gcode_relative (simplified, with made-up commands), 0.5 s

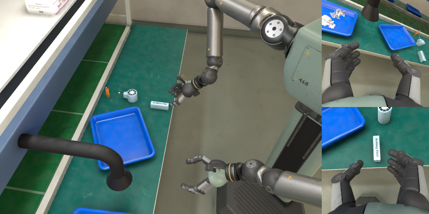R 308 -543 89, 50 -48 -72, -69 -72 -1, 59, tips 0 -39 145, 23 38 146, 0 38 146, -23 38 146. L 564 -116 194, 54 -67 -50, -65 -72 26, 75, tips 0 47 145, 23 -46 147, 0 -46 147, -23 -46 147. Camera 940 223 1081, -40 -55 -73, -81 58 1

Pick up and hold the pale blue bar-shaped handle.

T1 G91 G1 X14.3 Y-21.7 Z-36.9 A-0.4 B0.2 C-1.2 S44.3
T1 M100 (thumb) 0.0 9.0 0.2
T1 M100 (index) 0.0 -8.6 0.2
T1 M100 (middle) 0.0 -8.6 0.2
T1 M100 (ring) 0.0 -8.6 0.2
T2 G91 G1 X0.0 Y0.0 Z0.0 A0.0 B0.0 C0.0 S76.1
